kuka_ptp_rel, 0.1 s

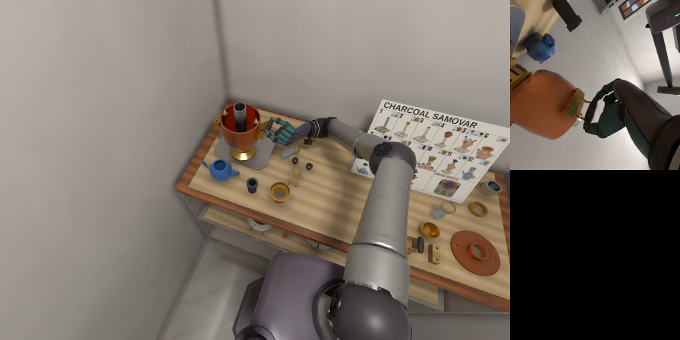R joints 4 94 41 44 -136 -104 -43, 549 321 222, 1 96 28, -100 0 1, 31, tips 16 15 124, 16 76 125, 6 45 62, -10 43 55, -22 42 50. Torso joints 746. Base. Camera 7 178 856, 48 18 -86, 35 -94 0

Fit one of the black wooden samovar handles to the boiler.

GRIP(33.6)
SET_thumb({thumb_x -0.5, thumb_y -2.4, thumb_z 0.0})
SET_index({index_x -0.1, index_y 2.8, index_z 0.0})
